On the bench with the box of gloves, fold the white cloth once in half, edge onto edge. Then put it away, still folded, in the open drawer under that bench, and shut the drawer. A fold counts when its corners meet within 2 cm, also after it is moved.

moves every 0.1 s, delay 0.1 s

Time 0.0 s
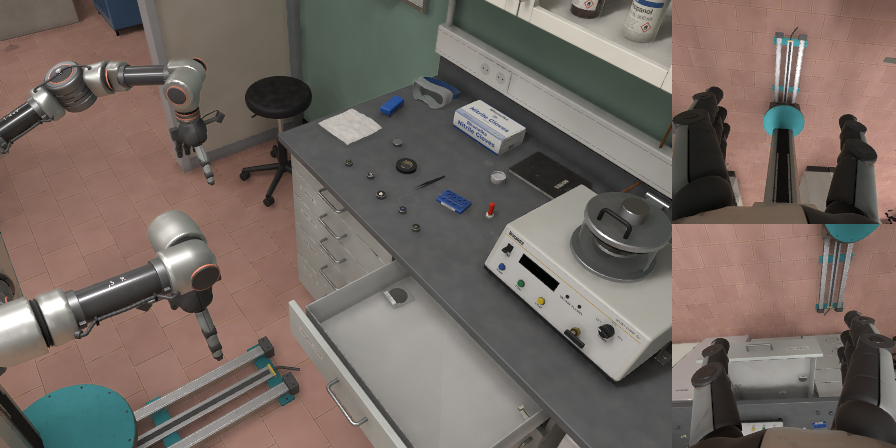C544 R437724412500600500445500583126t500425645i523574647m500574647r477574647e376662355 L411740553500600500555500417126t500576645i523426647m500426647r477426647e332696577

hold
B502500499
B508500498
B516500496
B524500494
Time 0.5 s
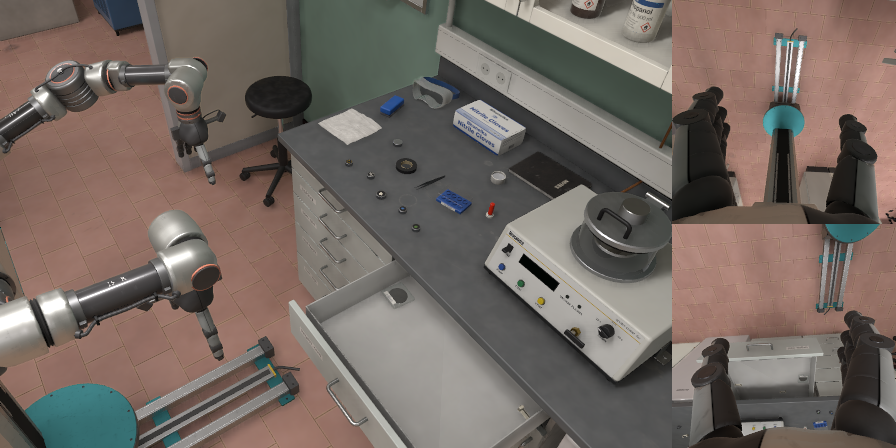C544 R438724412500600500445500584126t500425645i523574647m500574647r477574647e377662356 L412739553500600500555500416126t500576645i523426647m500426647r477426647e334696578

B531500491
B538500489
B545501487
B551501486
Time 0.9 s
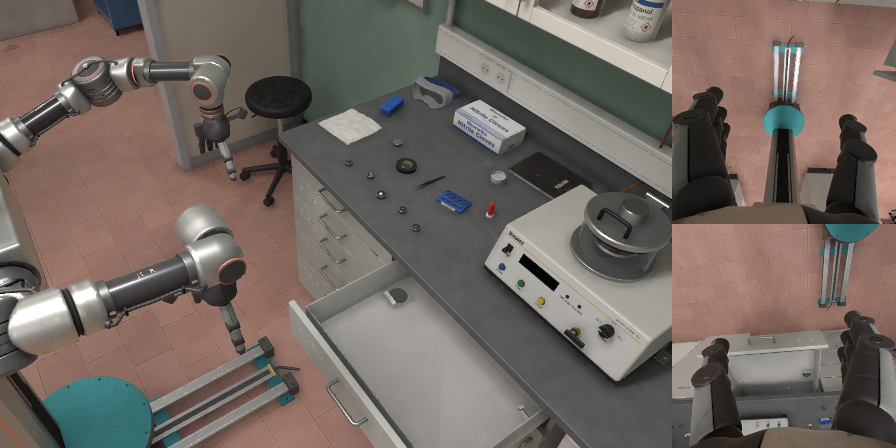C544 R449724416500600500448500585126t500425645i523574647m500574647r477574647e385662361 L428740558500600500553500415126t500576645i523426647m500426647r477426647e347696583

B556501485
B560503484
B564504482
B567504481
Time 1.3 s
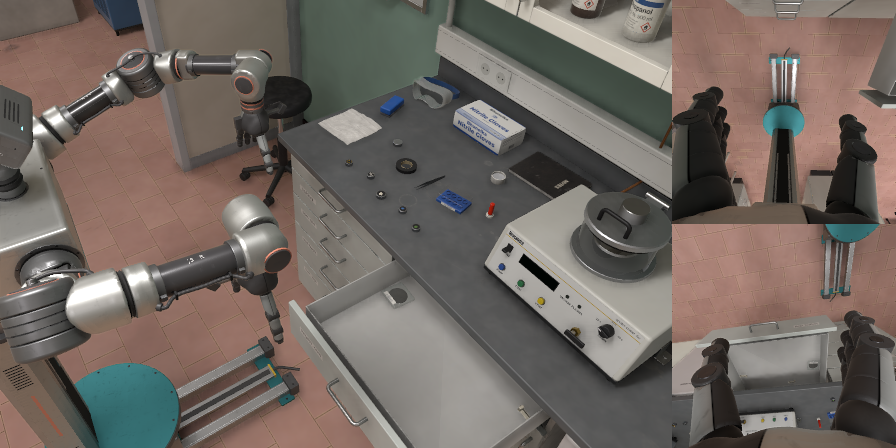C544 R468724423500600500452500588126t500425645i523574647m500574647r477574647e401662370 L453740566500600500548500412126t500576645i523426647m500426647r477426647e373696594

B569506481
B570507481
B570507480
B569509480
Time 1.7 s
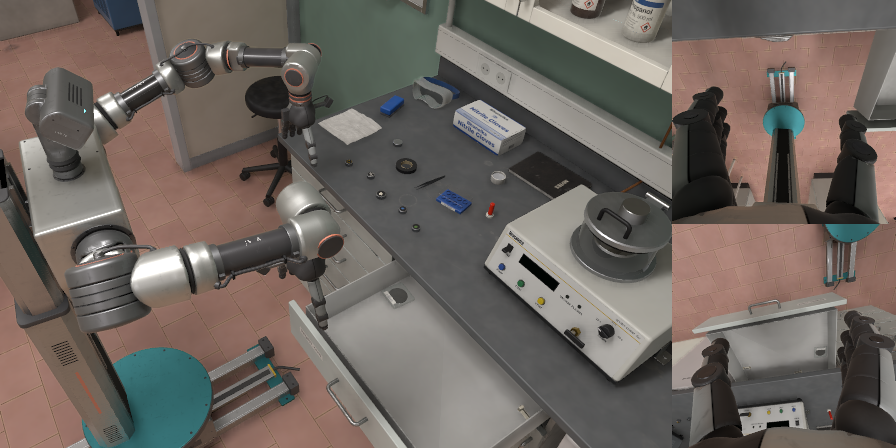C544 R490724431500600500457500590126t500425645i523574647m500574647r477574647e420662382 L484740574500600500543500410126t500576645i523426647m500426647r477426647e405696607

B567510481
B565510482
B562511483
B557511484
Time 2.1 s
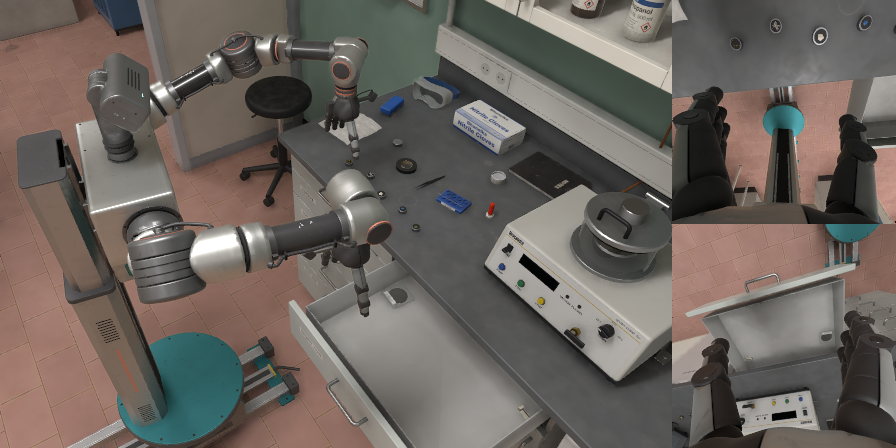C544 R511724439500600500462500593126t500425645i523574647m500574647r477574647e438662394 L513740583500600500538500407126t500576645i523426647m500426647r477426647e437696620

B552510485
B547510487
B541509488
B534508490
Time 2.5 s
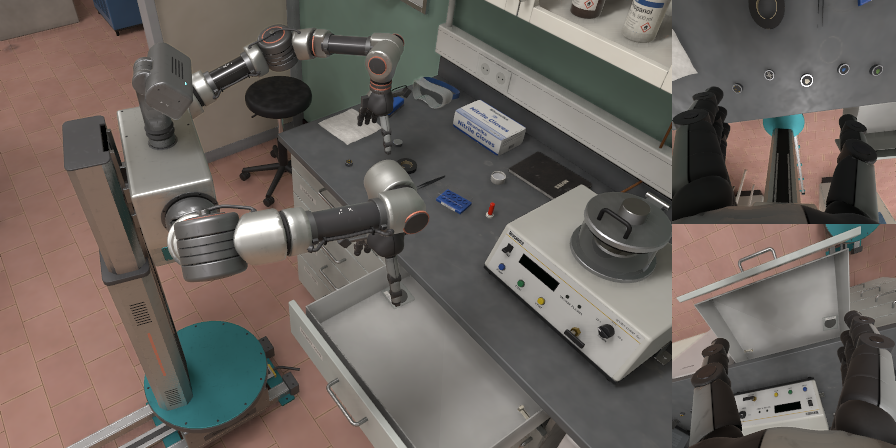C544 R527724445500600500466500594126t500425645i523574647m500574647r477574647e453662404 L535740589500600500534500406126t500576645i523426647m500426647r477426647e462696630

B527507492
B520505495
B512503497
hold
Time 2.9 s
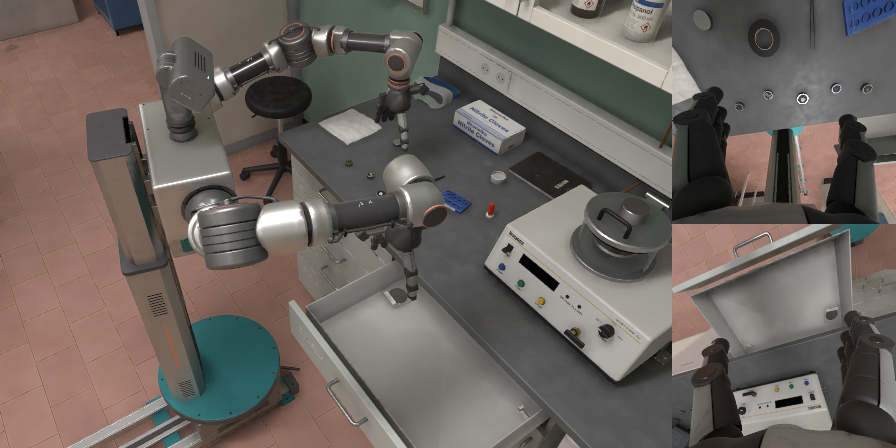C544 R535724449500600500468500595126t500425645i523574647m500574647r477574647e460662409 L546740592500600500532500405126t500576645i523426647m500426647r477426647e475696635

hold
hold
hold
hold
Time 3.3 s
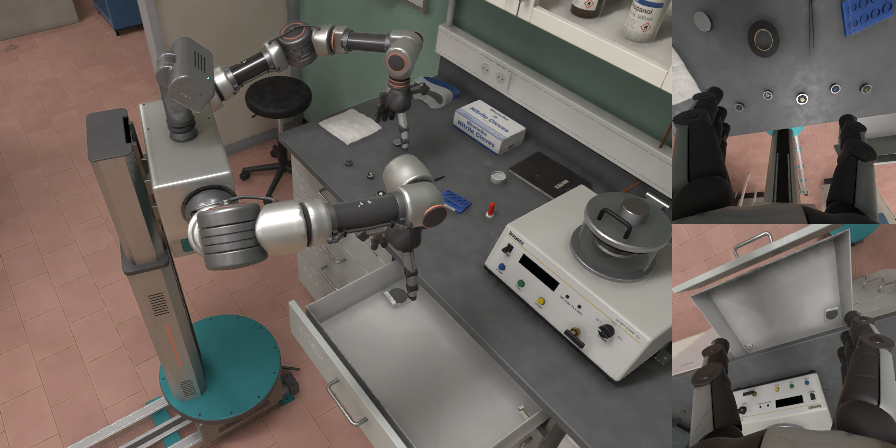C544 R534724448500600500469500595126t500425645i523574647m500574647r477574647e461662410 L545740592500600500532500405126t500576645i523426647m500426647r477426647e476696635

hold
hold
hold
L496500507500499500500t500497500i500503500m500503500r500503500
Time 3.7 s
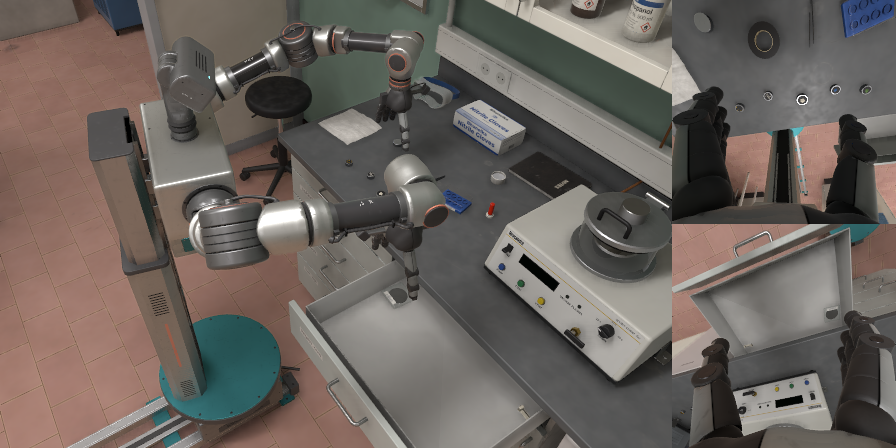C544 R535724449500600500469500595126t500425645i523574647m500574647r477574647e461662410 L546740592500600500532500405126t500576645i523426647m500426647r477426647e476696635

L493500517500498500500t500491500i500508500m500508500r500508500
L488500530500497500500t500488500i500512500m500512500r500512500
L483501540501496501500t500489500i500511500m500511500r500511500
L480501545501495501500t500492500i500511500m500511500r500511500
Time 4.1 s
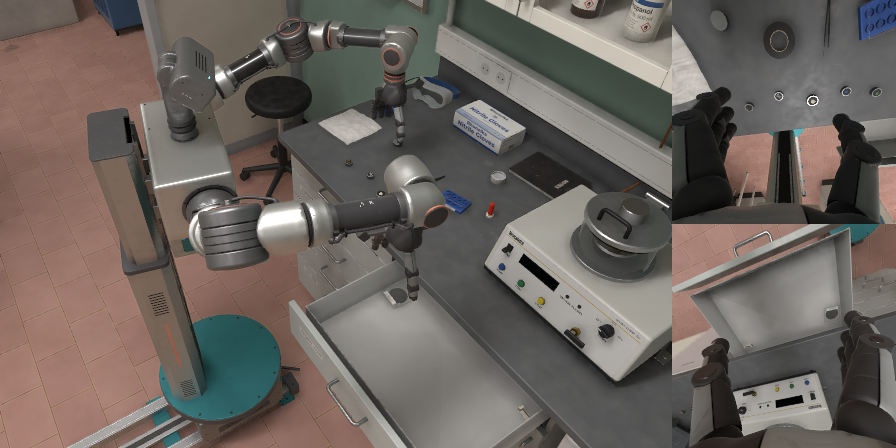C544 R535724448500600500469500595126t500425645i523574647m500574647r477574647e461662410 L542740601500600500535500406112t500566645i523436647m500436647r477436647e473696642

L479500547501495501500t500493500i500511500m500511500r500511500
L479500547501495501500t500494500i500511500m500511500r500511500
L479500547501494501500t500494500i500511500m500511500r500511500
L480500547501494500500t500493500i500511500m500511500r500511500
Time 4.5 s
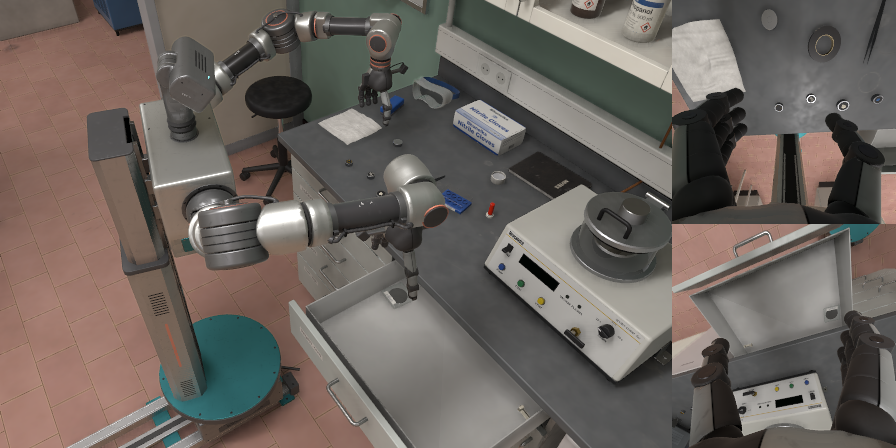C544 R535724449500600500469500595126t500425645i523574647m500574647r477574647e461662410 L533740622499600501542502409092t500558646i523449647m500449647r477449647e463696657

L480501548501495500500t500492499i500511500m500511500r500511500
L479501548501495501500t500491499i500511500m500511500r500511500
L479501547501495501500t500490500i500505500m500505500r500505500e472500521
L479501547501494501500t500490500i500505500m500505500r500505500
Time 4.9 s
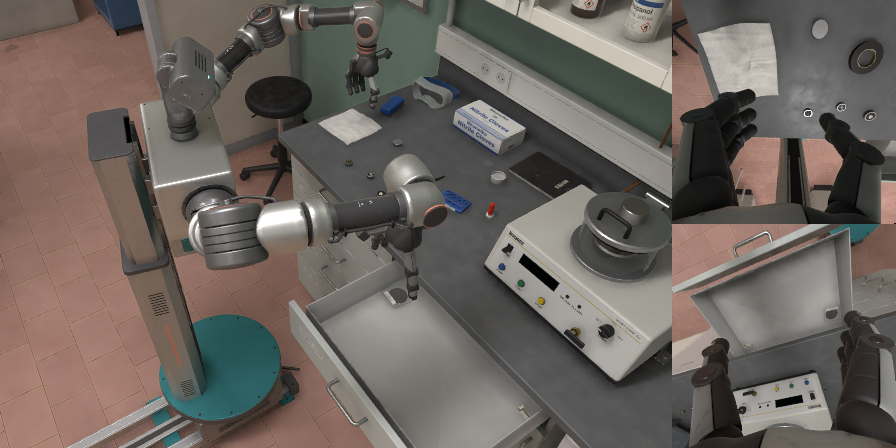C544 R535724449500600500469500595126t500425645i523574647m500574647r477574647e461662410 L524741643499600502550503413071t500550645i523462647m500461647r477461647e450698670

L479500547501494501500t500490500i500504500m500504500r500504500
L480500548501495501500t500490500
L480501547501495501500t500497499i500503499m500503499r500503499
L480501545501495501500t500487498i500508499m500508499r500508499
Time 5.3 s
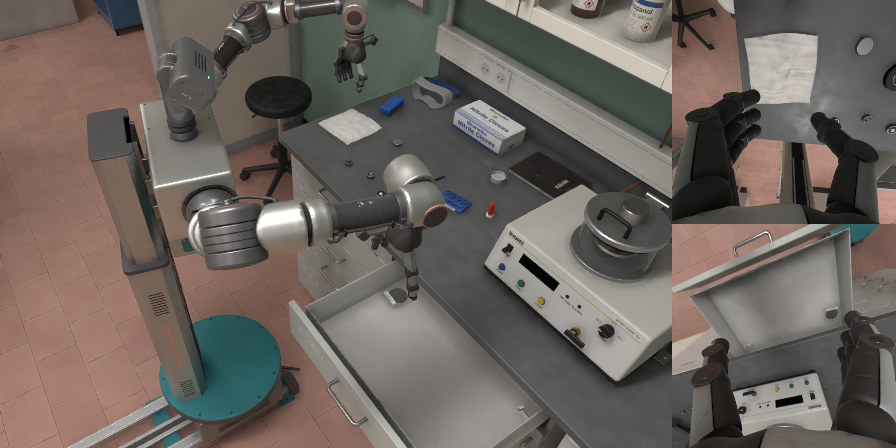C544 R535724449500600500469500595126t500425645i523574647m500574647r477574647e461662410 L515741664498600503557504418057t500540645i523465647m500465647r477465647e438699678

L482500541501495500500t500496500i500501500m500501500r500501500
L487500532501496500500t500491499i500503500m500503500r500503500
L491500521t500502500i500496500m500496500r500496500
L495500510501499501500t500502500i500497500m500497500r500497500
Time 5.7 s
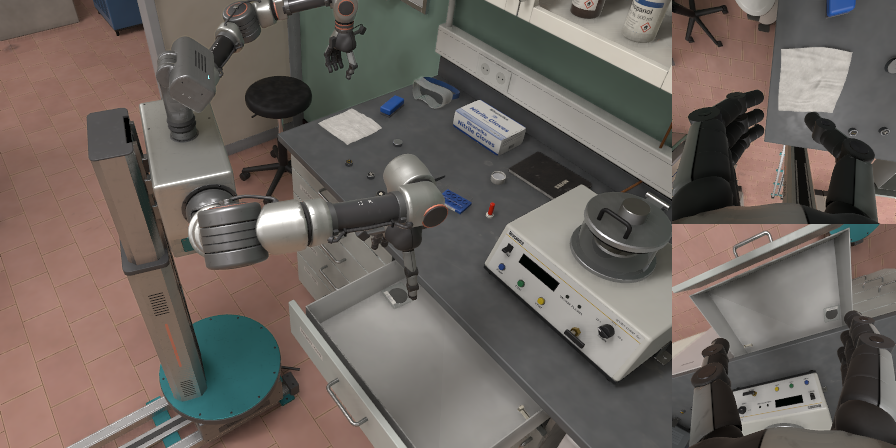C544 R535724449500600500469500595126t500425645i523574647m500574647r477574647e461662410 L508741680497600504562505422046t500533644i523469646m500469646r477469646e430701682

L499500503
hold
hold
L500507498
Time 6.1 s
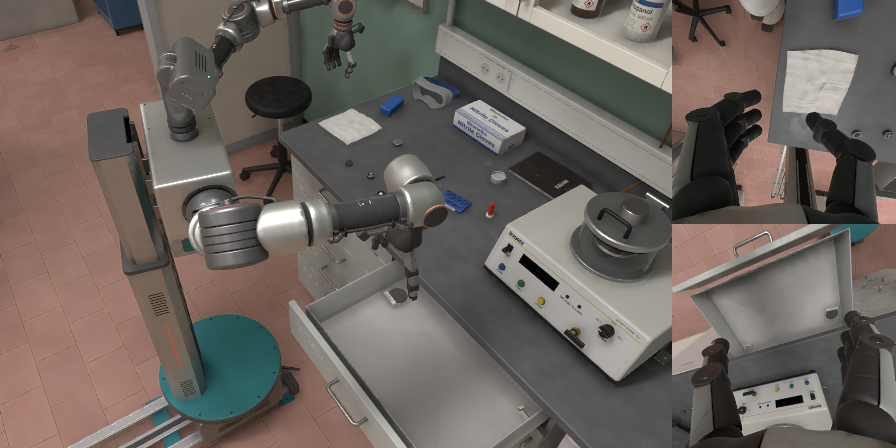C544 R535724449500600500469500595126t500425645i523574647m500574647r477574647e461662410 L508741682496600504562506422051t500535644i523466646m500466646r477466646e429701683

L500515497
L500526496e496507503
L500535495
L500541494499499499500
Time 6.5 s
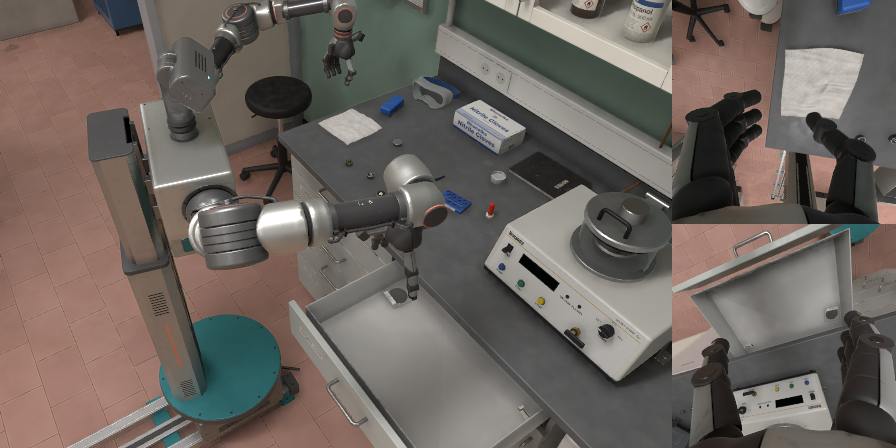C544 R535724449500600500469500595126t500425645i523574647m500574647r477574647e461662410 L508750680496600505562506422051t500535644i523466646m500466646r477466646e428703683

L500544493
L500544493
L499542494
L499534496
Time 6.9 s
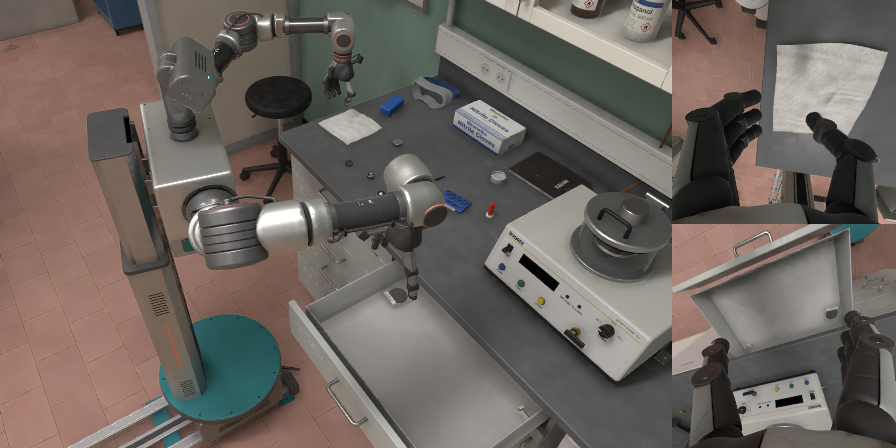C544 R535724449500600500469500595126t500425645i523574647m500574647r477574647e461662410 L508769677497600504563505422051t500535644i523466646m500466646r477466646e427711685

L500526497
L500518499
L500513500
L500507500
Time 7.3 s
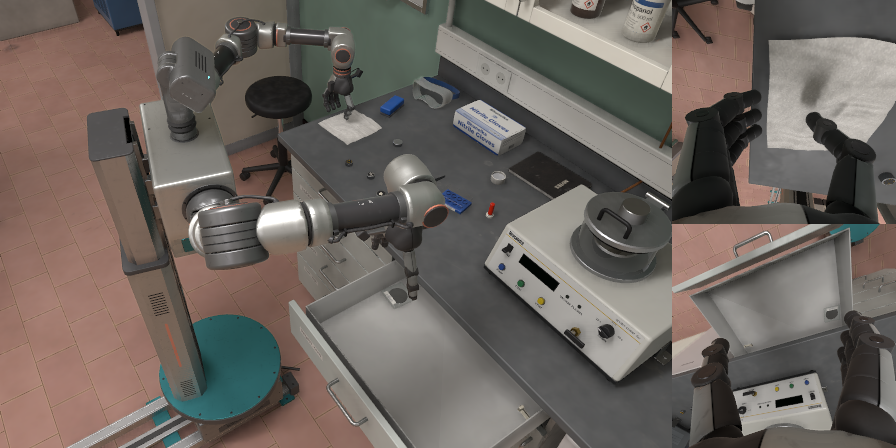C544 R535724449500600500469500595126t500425645i523574647m500574647r477574647e461662410 L507779677497600504563505422051t500535644i523466646m500466646r477466646e427716686

hold
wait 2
L500501500
L500503500
L500505500
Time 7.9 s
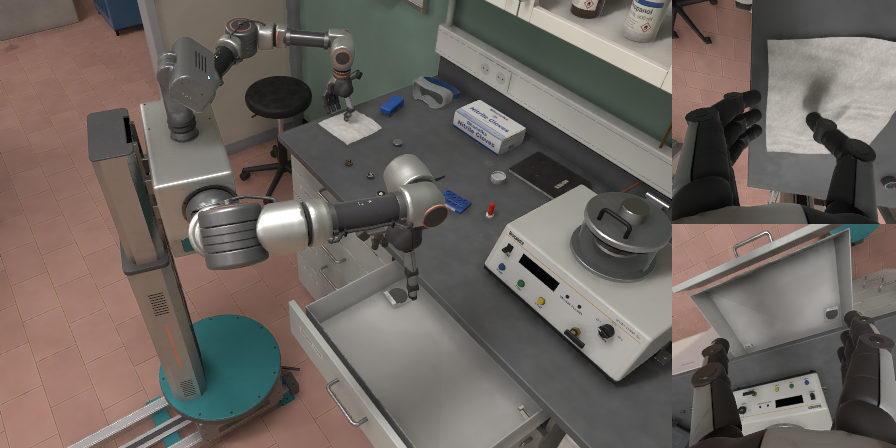C544 R535724449500600500469500595126t500425645i523574647m500574647r477574647e461662410 L507781676497600504563505422051t500535644i523466646m500466646r477466646e427717686

L500506500
L501506500
L501505500
L500505500
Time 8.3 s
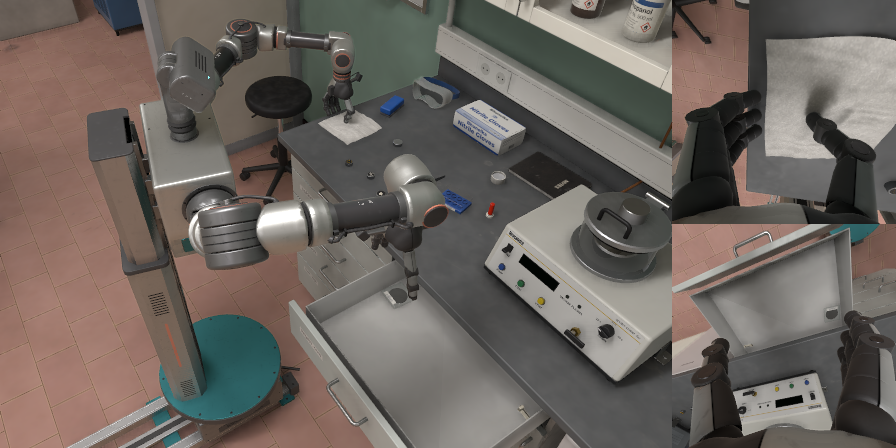C544 R535724449500600500469500595126t500425645i523574647m500574647r477574647e461662410 L508783677497600504563505422051t500535644i523466646m500466646r477466646e427718686

L499506500
L500500500t500501501
hold
Lt500501501
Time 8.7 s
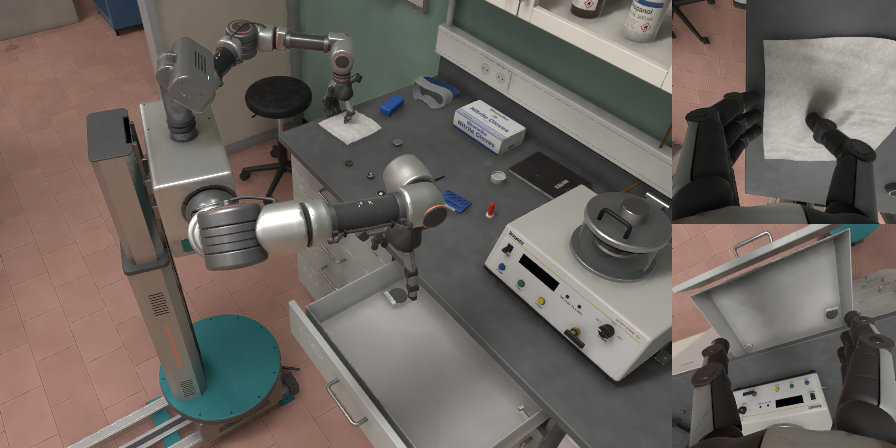C544 R535724448500600500469500595126t500425645i523574647m500574647r477574647e461662410 L508784676498600503563504422051t500535644i523466646m500466646r477466646e427718686

hold
hold
hold
L498502503
L496503506500501501500
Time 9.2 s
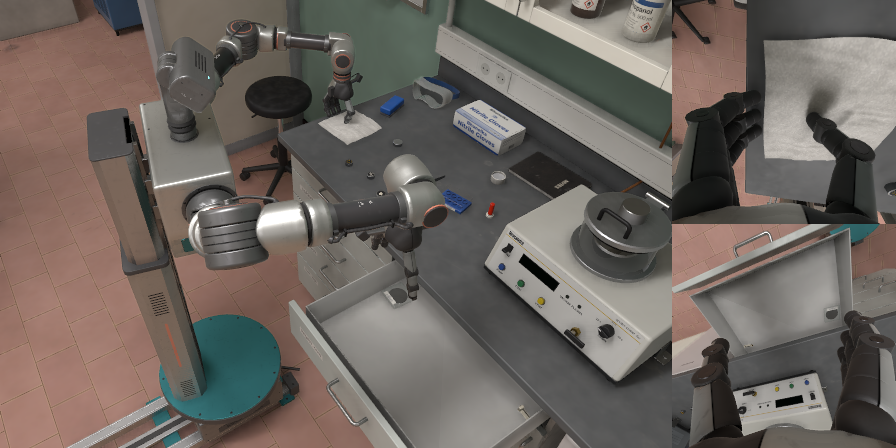C544 R535724449500600500469500595126t500425645i523574647m500574647r477574647e461662410 L508784676497600504563504422052t500536645i523466646m500466646r477466646e427718686

L493504513501503501500
L490504519501505501500
L489503523501505501500t500499500
L489504523500505500500t500498500
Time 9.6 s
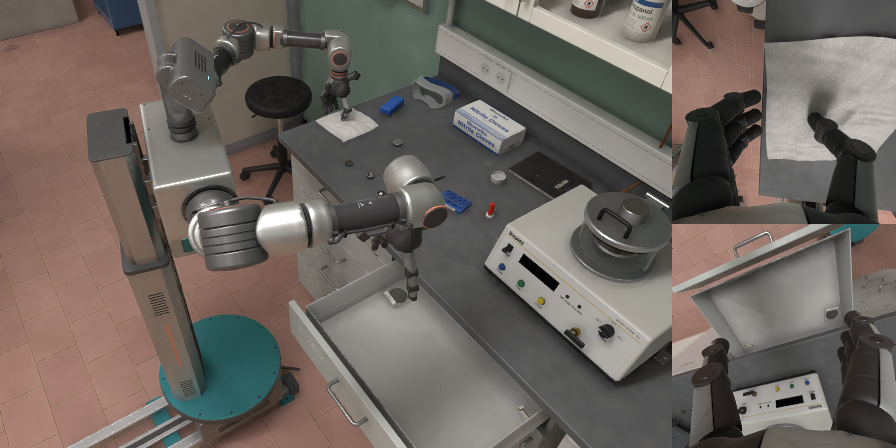C544 R535724448500600500469500595126t500425645i523574647m500574647r477574647e461662410 L505784682497600504559505419053t500537645i523466646m500466646r477466646e425718687

L490505520497504498500
L491506516493503496500
L494508511489502493500
L496509507487500491500t500497499
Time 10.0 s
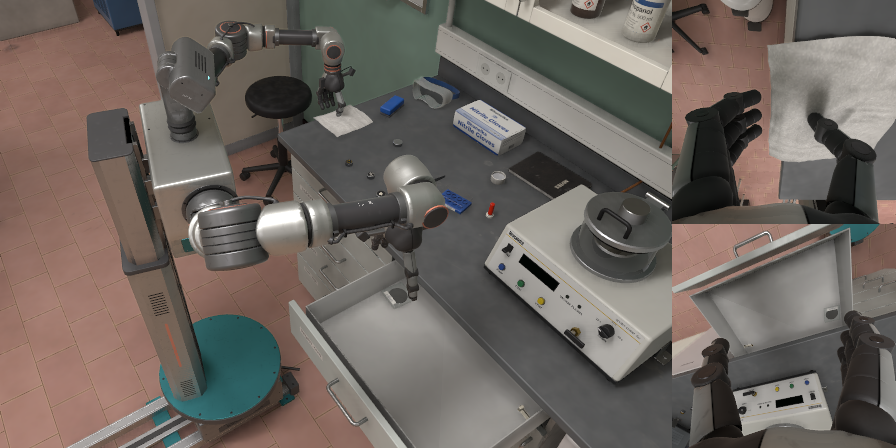C544 R535724448500600500469500595126t500425645i523574647m500574647r477574647e461662410 L501785689503600496554495416053t500537645i523466646m500466646r477466646e418720689

L497509504486500491500
L498509504485500491500
L499509503485500490500t500497500
L499509503485500490500
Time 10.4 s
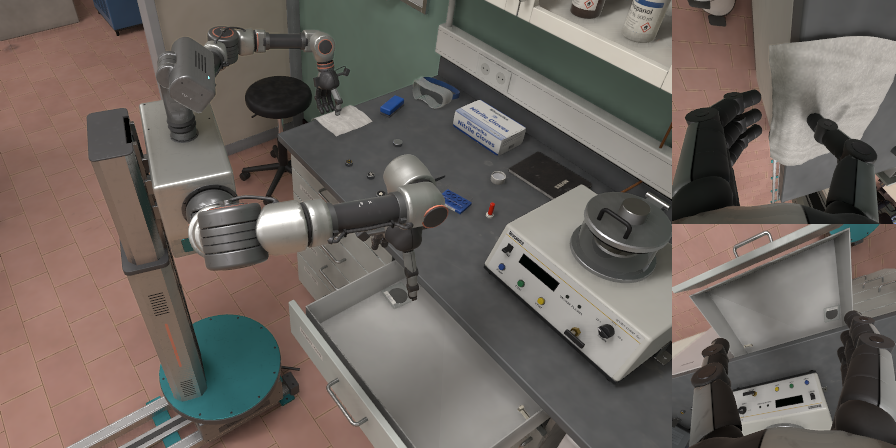C544 R535724448500600500469500595126t500425645i523574647m500574647r477574647e461662410 L501787690516595474551469420052t500536644i523466646m500466646r477466646e411725691

L498509503485500490500
L499509502485499490500
L499509502485499490500
L499509501485500490500
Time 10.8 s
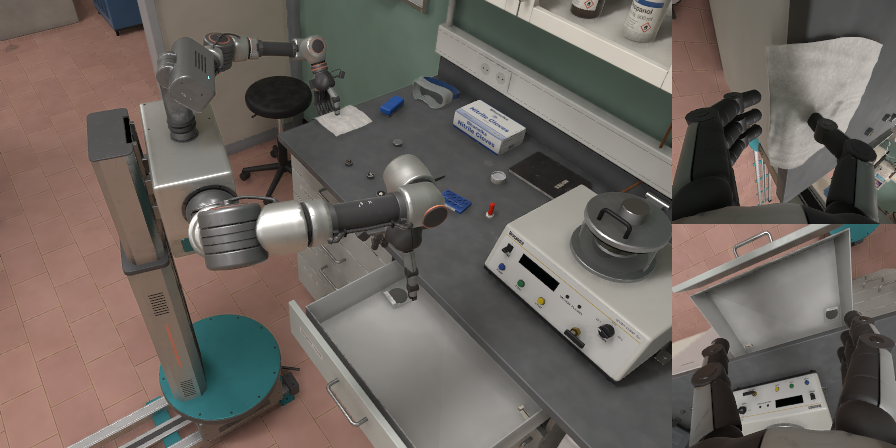C544 R535724448500600500469500595126t500425645i523574647m500574647r477574647e461662410 L501790690530583453545445430052t500536645i523466646m500466646r477466646e406731691

L500508501485500490500
L500508501485500490500t500496500
L500508500485500490500
L500508499485499490500e501514498
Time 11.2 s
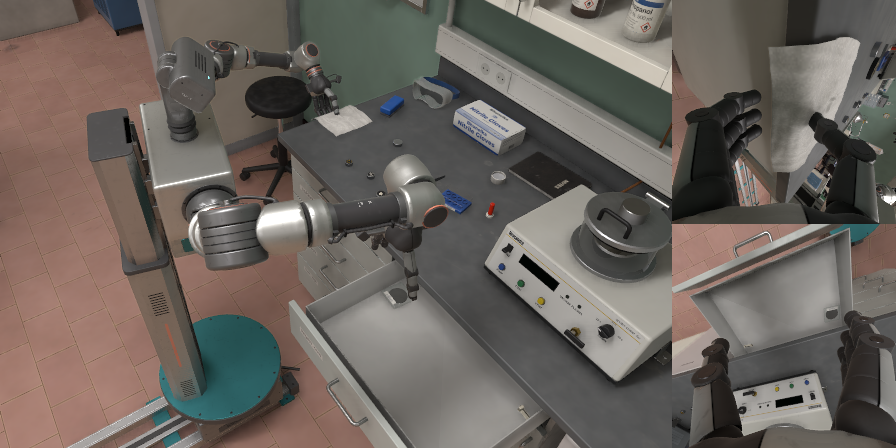C544 R535724448500600500469500595126t500425645i523574647m500574647r477574647e461662410 L501792690540565436535424445053t500537645i523466646m500466646r477466646e404737691

L501507499485499490500t500495500e502513497
L501506499485500490500
L501502500488500492500
L500495500492499494500t500495500
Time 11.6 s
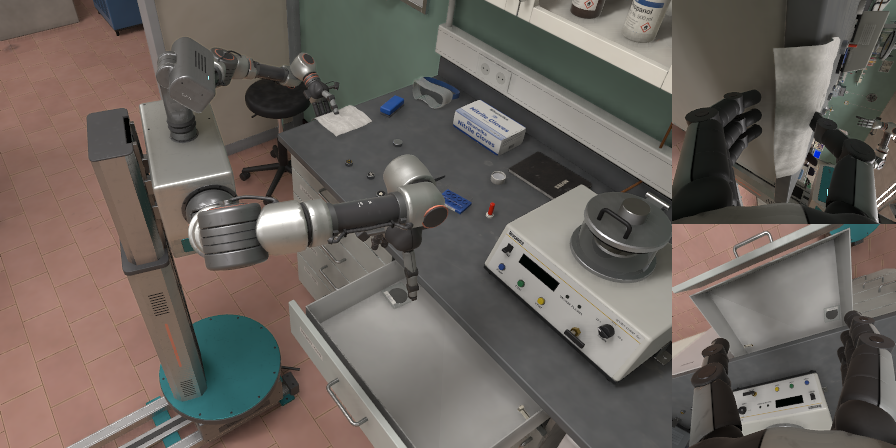C544 R535724448500600500469500595126t500425645i523574647m500574647r477574647e461662410 L501793689548543424523410464052t500536645i523466646m500466646r477466646e406744689

L500485499498500498500
L501478499504500502500t500501500
L501477498508500505500t500503500
L501481498509500506500
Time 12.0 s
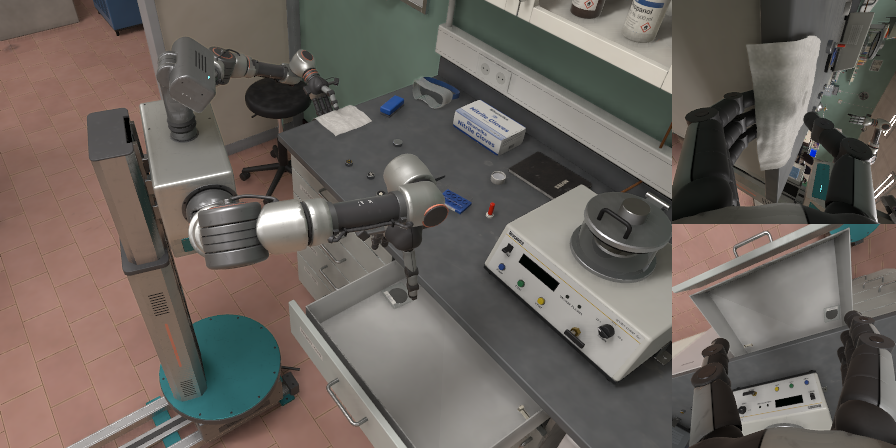C544 R535724449500600500469500595126t500425645i523574647m500574647r477574647e461662410 L502787689549543424523410464049t500533645i523466646m500466646r477466646e404743690

L501489499506500504500
hold
hold
hold
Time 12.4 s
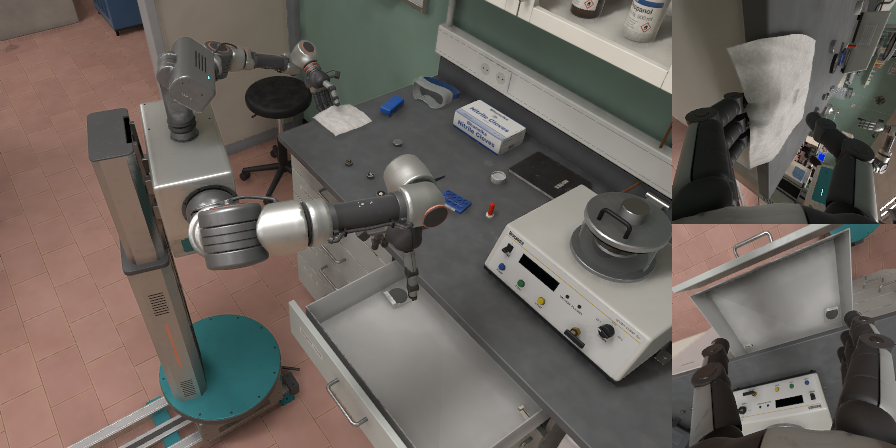C544 R535724449500600500469500595126t500425645i523574647m500574647r477574647e461662410 L502783688547550427527414457051t500535645i523466646m500466646r477466646e402738691

L500500500
Lt500497500i500503500m500503500r500503500
Lt500495500i500505500m500505500r500505500
L499501501t500495500
L499501502t500495500i500505500m500505500r500505500
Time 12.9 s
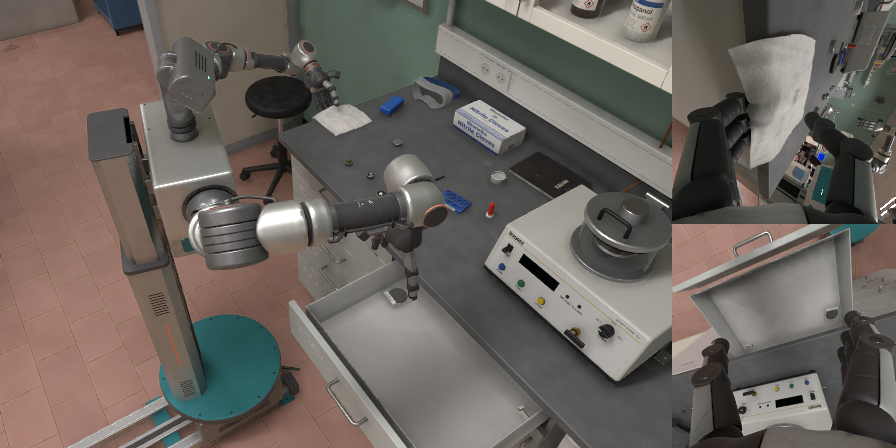C544 R535724449500600500469500595126t500425645i523574647m500574647r477574647e461662410 L502783688547550427527414458046t500533645i523469646m500469646r477469646e403738691

Lt500495500i500505500m500505500r500505500
L499500501t500495500i500505500m500505500r500505500
L499501501t500494500i500505500m500505500r500505500
L499501501t500494500i500505500m500505500r500505500
